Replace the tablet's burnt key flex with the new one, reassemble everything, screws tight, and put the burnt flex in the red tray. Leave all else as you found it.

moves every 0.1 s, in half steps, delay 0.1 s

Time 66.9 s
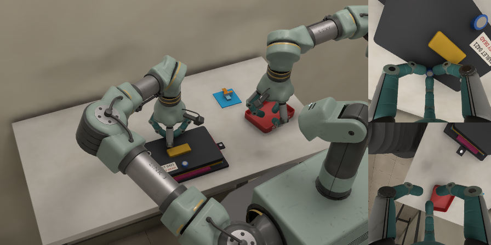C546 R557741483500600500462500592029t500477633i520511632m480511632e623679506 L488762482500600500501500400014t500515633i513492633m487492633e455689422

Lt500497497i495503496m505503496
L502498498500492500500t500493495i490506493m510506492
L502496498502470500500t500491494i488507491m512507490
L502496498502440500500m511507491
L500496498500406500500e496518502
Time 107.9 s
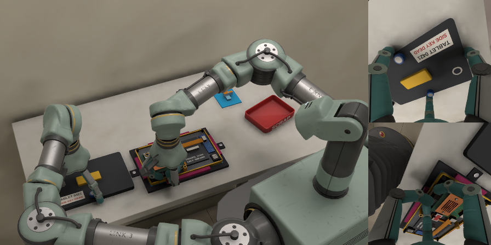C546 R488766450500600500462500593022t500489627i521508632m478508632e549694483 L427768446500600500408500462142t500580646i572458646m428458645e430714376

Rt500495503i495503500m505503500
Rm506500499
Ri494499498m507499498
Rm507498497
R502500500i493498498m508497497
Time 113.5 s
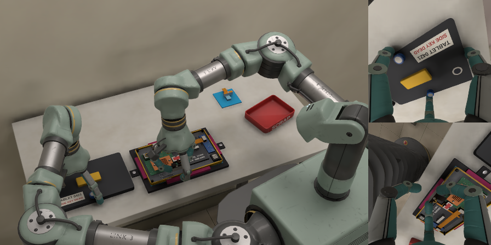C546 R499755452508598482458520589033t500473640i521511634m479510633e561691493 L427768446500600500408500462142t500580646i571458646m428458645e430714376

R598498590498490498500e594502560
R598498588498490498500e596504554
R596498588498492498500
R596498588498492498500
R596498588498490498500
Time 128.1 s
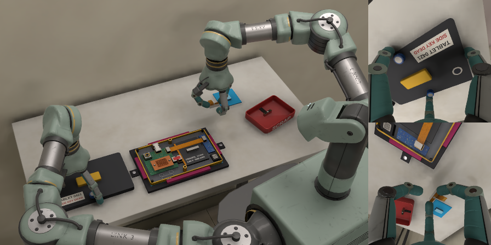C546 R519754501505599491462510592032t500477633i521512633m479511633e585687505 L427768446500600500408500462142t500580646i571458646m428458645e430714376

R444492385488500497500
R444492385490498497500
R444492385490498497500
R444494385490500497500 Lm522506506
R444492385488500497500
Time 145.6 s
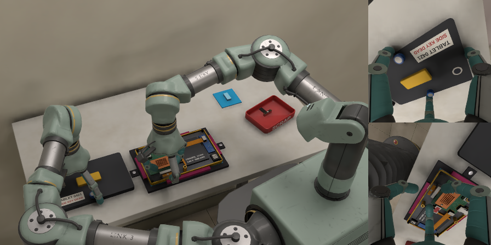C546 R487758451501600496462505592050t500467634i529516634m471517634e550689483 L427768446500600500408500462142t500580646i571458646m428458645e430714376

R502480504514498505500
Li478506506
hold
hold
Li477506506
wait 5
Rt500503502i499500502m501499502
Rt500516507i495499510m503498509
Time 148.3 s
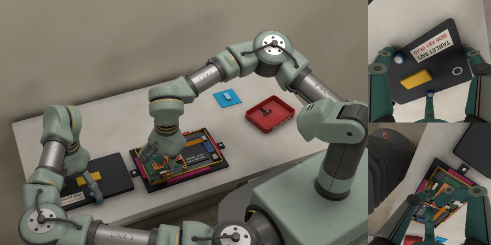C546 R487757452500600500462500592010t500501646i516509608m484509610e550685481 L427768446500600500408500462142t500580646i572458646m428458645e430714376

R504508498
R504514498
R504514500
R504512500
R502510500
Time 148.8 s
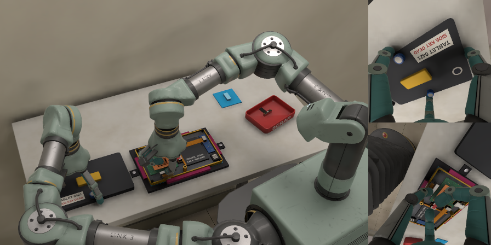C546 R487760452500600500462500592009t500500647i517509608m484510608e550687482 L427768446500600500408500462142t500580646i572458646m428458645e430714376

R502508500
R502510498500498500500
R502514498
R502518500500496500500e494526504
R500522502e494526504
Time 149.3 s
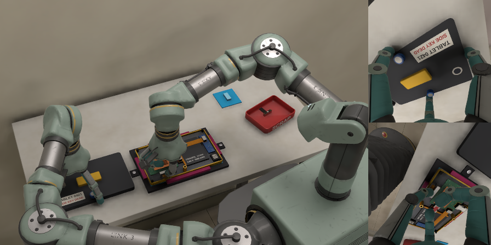C546 R488761451500600500461500592011t500502645i517509608m484510608e549689482 L427767446500600500408500462142t500580646i572458646m428458645e430714376

R500524504500496500500t500496502
R498522506502496500500
R498522506502496500500t500494504
R499520508500496500500
Rt500492506
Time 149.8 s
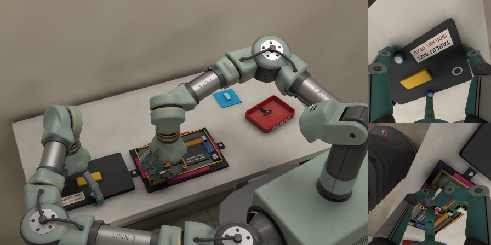C546 R488762451500600500458500591012t500505643i517509608m484510608e549690482 L427768446500600500408500462142t500580646i572458646m428458645e431714376

Rt500491507
Rt500492506
Rt500490507
Rt500489507
R498516506500502500500t500488507
R498504506500508500500t500487508
R498492506500508500500t500487508
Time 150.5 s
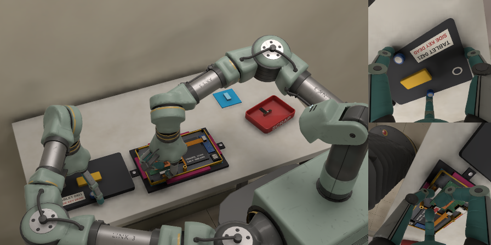C546 R488761451500600500458500591011t500503644i517509608m484510608e549689482 L427768446500600500408500462142t500580646i572458646m428458645e431714376

R500486502500506500500
R502484500t500490505
R502484502t500491504
R501486508t500501499
R499494514t500507496
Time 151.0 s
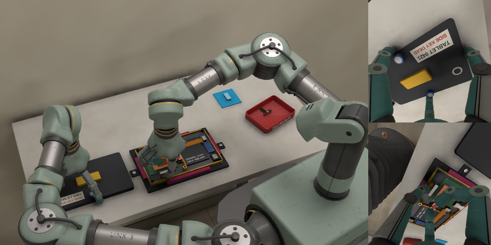C546 R487759452500600500462500592016t500490652i517509608m484510608e550687482 L427768446500600500408500462142t500580646i572458646m428458645e430714376

R499502514t500509495
R501506508t500506497
R502508502
R502508498
R502510498
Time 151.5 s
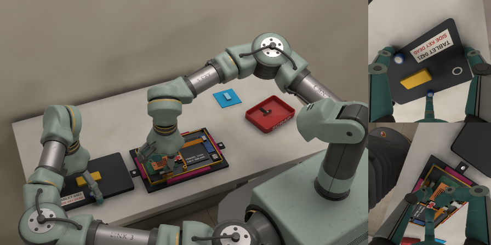C546 R486760455500600500462500592010t500499647i517509608m484510608e550689482 L427768446500600500408500462142t500580646i572458646m428458645e430714376

R504512498
R504514500
R502520500t500499500
R500522502
R500524504t500497502
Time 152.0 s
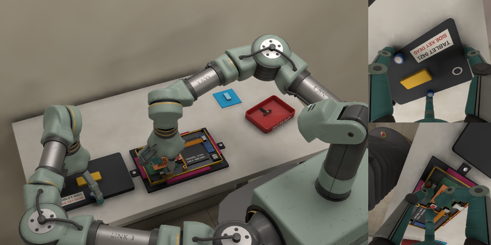C546 R487761454500600500462500592011t500503644i517509608m484510608e550690482 L427767446500600500408500462142t500580646i572458646m428458645e431714376

Rt500497503
R499522508t500496503
hold
Rt500495504
Rt500494505
hold
R499512510t500493506
R499500508
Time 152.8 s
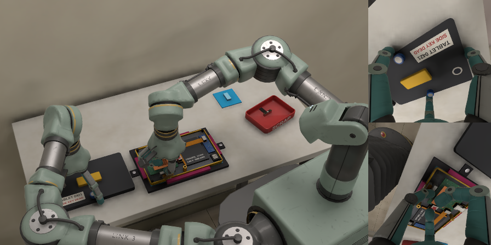C546 R487761454500600500462500592011t500503644i517509608m484510608e549690482 L427768446500600500408500462142t500580646i572458646m428458645e431714376

R499490508t500492506
R500482504t500491506
R508476497
R519468491t500495503
R523472490t500503498
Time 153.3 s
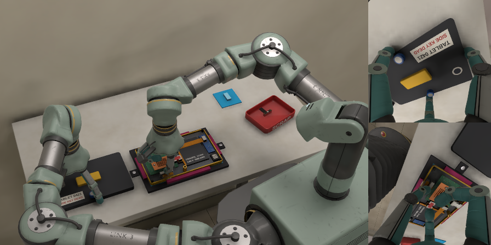C546 R487757454500600500462500592014t500493651i517509608m484510608e551687482 L427768446500600500408500462142t500580646i572458646m428458645e430714376

R518482495t500506496
Rt500506496
hold
hold
hold
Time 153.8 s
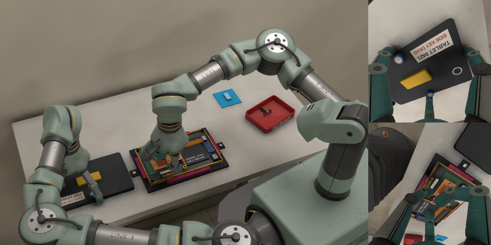C546 R489756454500600500462500592009t500500647i517509608m484510608e552685483 L427768446500600500408500462142t500580646i572458646m428458645e430714376

hold
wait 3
R504472500 L500486498
R512446503 L498474496
R541432517 L498454496
R574440531 L508440499
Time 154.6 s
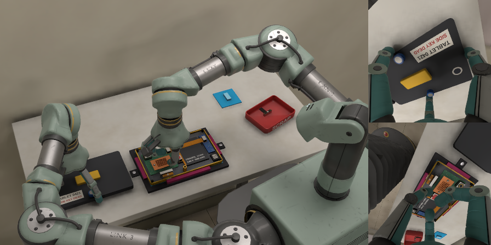C546 R493747455500600500462500592009t500500647i517509608m484510608e555681483 L426763446500600500408500462142t500580646i572458646m428458645e430712376

R601460543 L539438513i478506506
R615476548 L572448525
R620488550 L598466534
R620492552 L611482535i477506506
R620492550 L615492536502500498500
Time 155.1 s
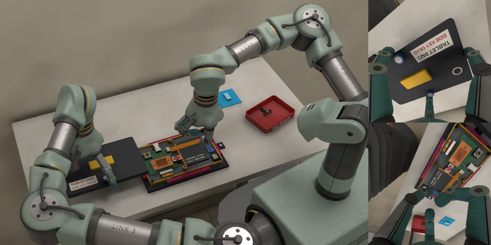C546 R516743466499600500462500592009t500500647i517509608m484510608e579675497 L441755451500600500408500462142t500580646i572458646m428458645e432707383

R620492550 L617496536
R620492550 L617494538m522505506
R618492550 L617496538
R616492550 L615494538m522506506
R609494547 L615496538m523506506
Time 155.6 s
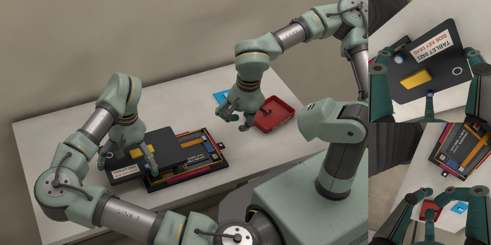C546 R545742479500600500462500592009t500500647i517509608m484510608e607675504 L470754461500600500408501462142t500580646i571458646m428458645e436709398

R589494536 L611496537e540518588
R564494526 L600502531e542520581
R535496512 L570514521e530522554
L537526512
L512520503
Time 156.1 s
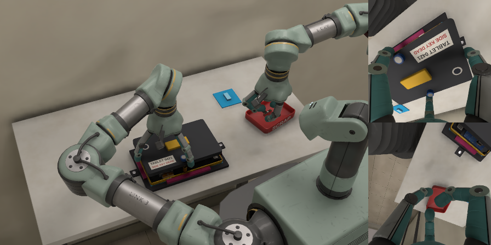C546 R556741484500600500462500592009t500500647i517509608m484510608e622676504 L487757467500600500408501462142t500580646i571458646m428458645e444713413

L504508498
hold
hold
hold
hold
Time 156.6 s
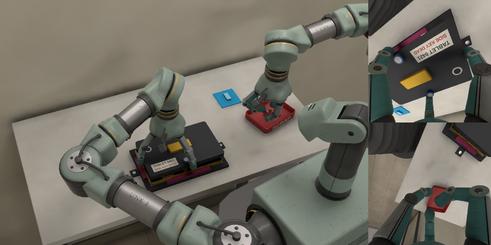C546 R556741483500600500462500592009t500500647i517509608m484510608e622676504 L487758467501600500408501462142t500580646i571458646m428458645e444714414

hold
hold
L500496498
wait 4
L500498498
R500496498 L498498496
hold
hold
R500498498
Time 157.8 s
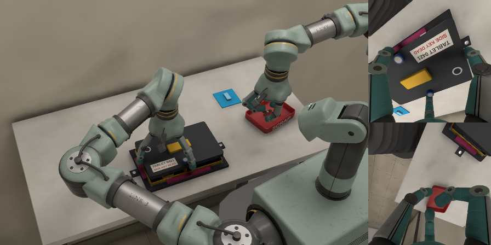C546 R555741483500600500462500592009t500500647i517509608m484510608e622676504 L487758467501600500408501462142t500580646i571458646m428458645e443714413

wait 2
L502502498
L502506498
L500510498
L500508498
L500508498
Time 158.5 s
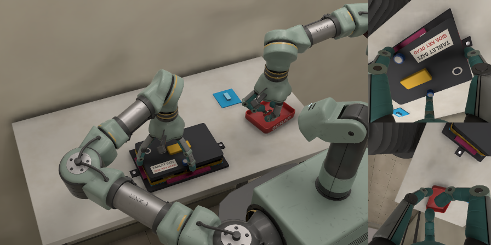C546 R555741484500600500462500592009t500500647i517509608m484510608e622676504 L487760467501600500408501462142t500580646i571458646m428458645e443715413

L502508498
L502508498
L502508498
hold
L500500498m522506506
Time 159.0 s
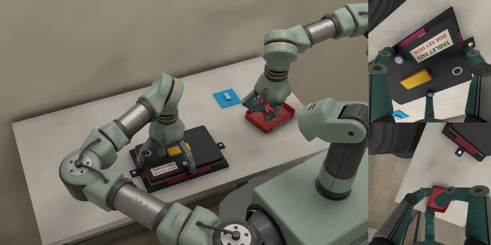C546 R555741484500600500462500592009t500500647i517509608m484510608e622676504 L487763467501600500408501462142t500580646i571457646m428458645e443717413

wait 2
Lt500497501i489503504m511503504
L502498498500500500500t500500499i500500501m500500501
Lt500502500i501499500m499499500
Lt500503500i502499499m498499499
Lt500504499i502499498m498499498
Lt500507496i506497496m495497496
Lt500514492i510495492m490494492
Lm492496494
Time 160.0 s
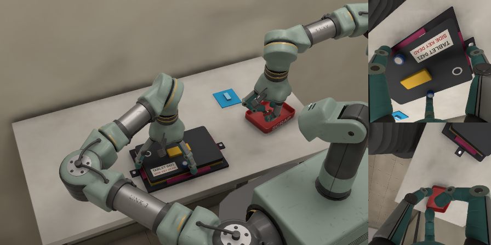C546 R555741483500600500462500592009t500500647i517509608m484510608e622676504 L487763467501600500408501462142t500590642i579454641m421454641e443717413

Lt500507495
hold
hold
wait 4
L500496498
L500484498500496502500
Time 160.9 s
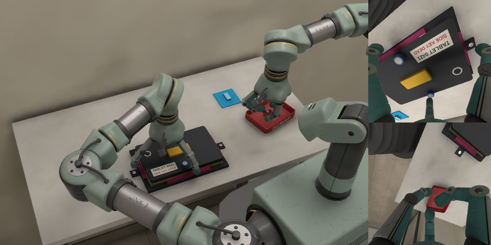C546 R555741483500600500462500592009t500500647i517509608m484510608e622676504 L487763467501600500408501462142t500597637i584451637m416451637e443717413

L502462498500492502500
L515450489500486502500
L540452471500482500500
L553464460500482500500
L552476462500484500500
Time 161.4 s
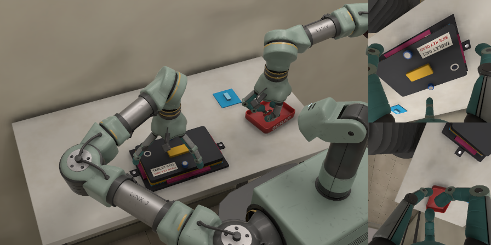C546 R555741483500600500462500592009t500500647i517509608m484510608e622676504 L492754463500600500412500452142t500597637i584451637m416451637e445712415

L534486474
hold
hold
hold
hold
Lt500498502i498502502m502501502
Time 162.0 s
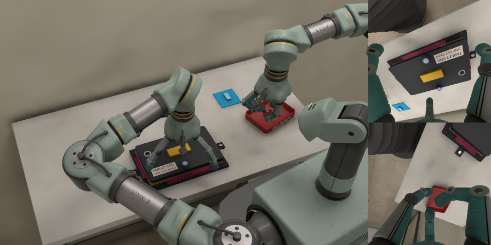C546 R555741484500600500462500592009t500500647i517509608m484510608e622676504 L496753460500600500414500449142t500597637i584451637m416451637e445712416

Lt500493505i494504505m506504505
Lt500488508i490506508m510506508
L502498498500498500500t500488508i489506508m511506508
Lt500492505
hold
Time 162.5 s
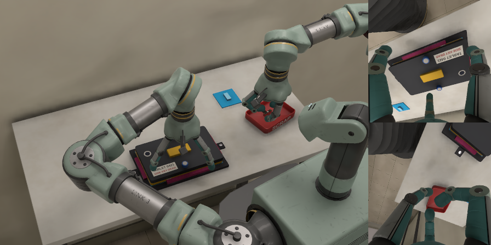C546 R555741484500600500462500592009t500500647i517509608m484510608e622676504 L497753460500600500415500448142t500583646i572458646m428458646e445712416

hold
hold
Lt500506497i494504500m504502499
Lt500494500i486508503m511507503
Lt500485504i468518506m532518507
Lt500459508i468518503m532518504
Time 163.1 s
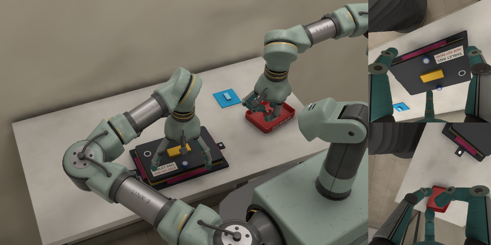C546 R555741484500600500462500592009t500500647i517509608m484510608e622676504 L497753460500600500415500448134t500580646i562464648m436463648e445712416

Lt500460505i469518500m530518501
Lt500469501i478513496m520512497
Lt500482497i486508496m515509495
Lt500486494
Lm505503497
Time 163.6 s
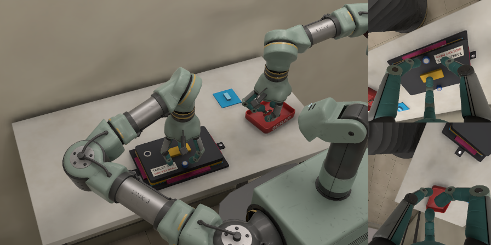C546 R555741484500600500462500592009t500500647i517509608m484510608e622676504 L497753460500600500415500448042t500532651i523487648m476486649e445712416

hold
hold
Lt500511494i509495490m491495490
L500496498t500508490i506497486m494496486
Lt500505487m495497488
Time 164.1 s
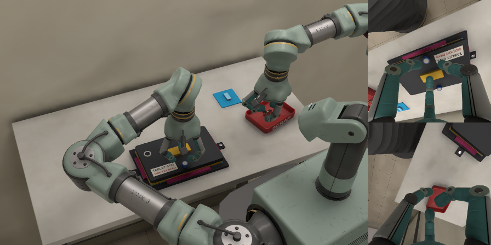C546 R555741484500600500462500592009t500500647i517509608m484510608e622676504 L497753460500600500415500448045t500532639i526485636m474485636e445712416

Lt500496491i497502494m503502494
Lt500495496i493504498m507504498
Lt500496499i495503499m505503500
Lt500496500i495503500m504503500
Lt500494499m503502500
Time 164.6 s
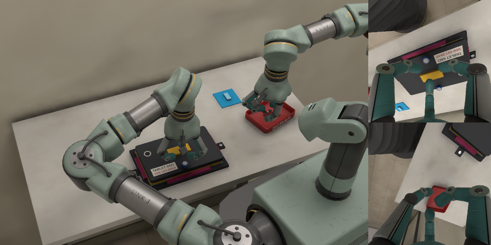C546 R555741484500600500462500592009t500500647i517509608m484510608e622676504 L497753460500600500415500448034t500527633i520488633m479488633e445712416

Lt500499499i495503498m506503498
Lt500494495i487508491m514508491
Lt500499499i497501498m503501498
Lt500492497i493504496m507504496
Lt500500503i507496505m492496505
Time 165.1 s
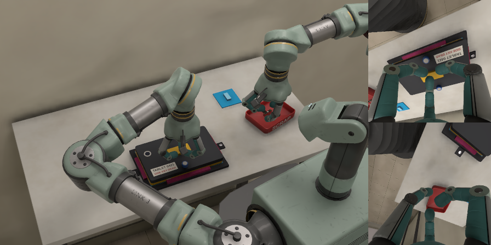C546 R555741484500600500462500592009t500500647i517509608m484510608e622676504 L497753460500600500415500448013t500518630i511494628m489494628e445712416

Li507496504
L506506494m493496504
L513524485
L515538481
L511544485
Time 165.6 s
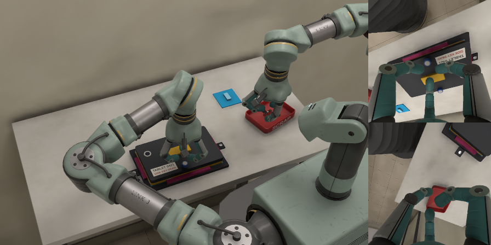C546 R555741484500600500462500592009t500500647i517509608m484510608e622676504 L498756458500600500415500448026t500521633i518490632m482490632e445715416

L505534492
L504520496
hold
hold
hold
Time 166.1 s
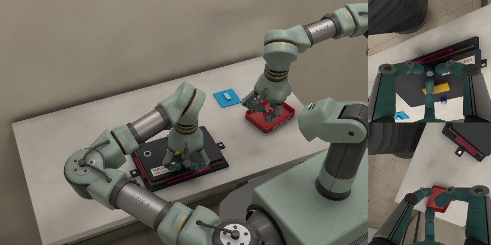C546 R555741483500600500462500592009t500500647i517509608m484510608e622676504 L499761457500600500415500448026t500521633i518490632m482490632e445719416

L500498498500502500500t500495500i497502500m504502500
Lt500494500i496502500
L500498498500504500500t500494500i496502500m504502500
Lt500496500i496502500m504502500
L502496498500504500500t500501499i496502500m504502500
Lt500502499i496502500m502501500
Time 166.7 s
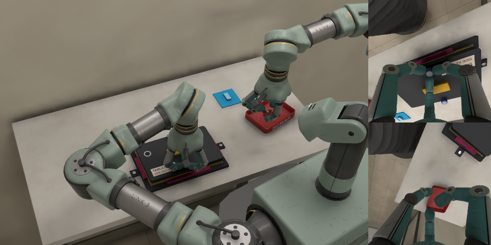C546 R555741483500600500462500592009t500500647i517509608m484510608e622676504 L499761457500600500413500450015t500515633i513492633m487492633e445719416

L502498498500504500500t500498498i498501498m502502498
L500498498500506500500t500493497i494504495m507504495
L500498498500522500500t500492496i492505493m509505493
L500496498500544500500
L502496498500578500500i493504495
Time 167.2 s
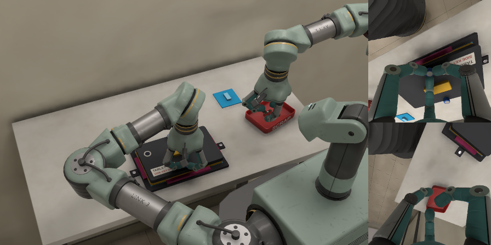C546 R555741483500600500462500592009t500500647i517509608m484510608e622676504 L499761457500600500405500467012t500514632i512493631m488493632e445718416

L502496498500606500500
L502496498500624500500
L502496498500630500500i493505495m509504494
L502498498500632500500t500493496i492505494m511504493
L502498498500632500500t500492495i491506493m512505492
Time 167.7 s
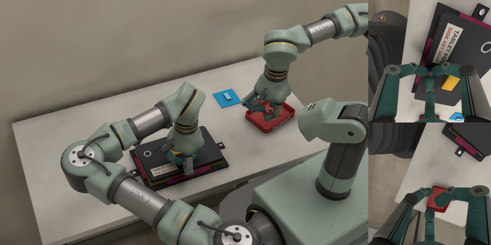C546 R555741483500600500462500592009t500500647i517509608m484510608e622676504 L499761457500600500420500560012t500514632i512493631m488493632e444710414

L502498498500632500500t500491495i490506493
L502496498500630500500e500476496
L502498498500630498500
L502498498500630498500
R502498498 L502498498500632500500
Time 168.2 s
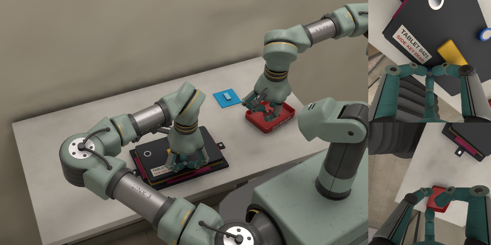C546 R555741484500600500462500592009t500500647i517509608m484510608e622676504 L499761458500600500501500600012t500513632i512493632m488493632e444703413

L502498498500632500500
L502498498500632500500
L502498498500632500500
L502498498502632500500
L502498498500630500500
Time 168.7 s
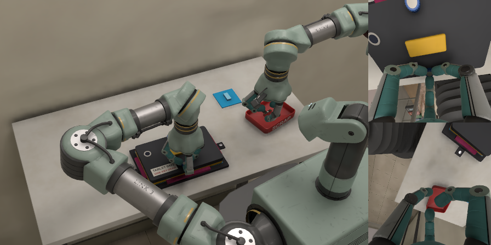C546 R555741484500600500462500592009t500500647i517509608m484510608e622676504 L499761458500600500591500541012t500513632i511492632m488493632e446696413

L502498498500630500500t500492494m513505491
L500498498500630500500
L500498498500632500500
L500498498500632500500
L500498498500632500500
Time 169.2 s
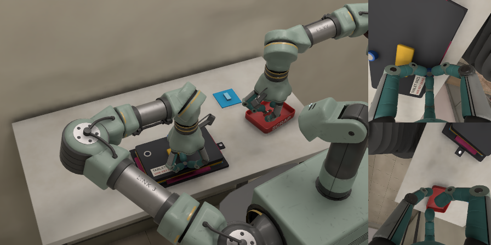C546 R555741484500600500462500592009t500500647i517509608m484510608e622676504 L499761457500600500587500451012t500513632i511492632m488493632e447691412

L500498498500630500500
L500498498500630500500
L500498498500632500500
L500498498500632500500
L500498500500624500500
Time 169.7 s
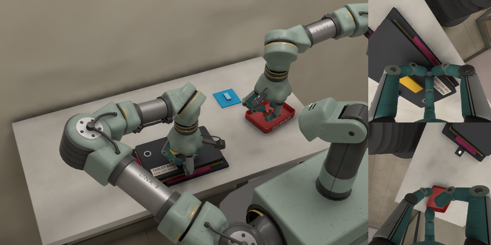C546 R555741484500600500462500592009t500500647i517509608m484510608e622676504 L499761457500600500502500400012t500513632i512492632m488493632e448687411

L502498500500586500500
hold
hold
hold
L502496498500500500500
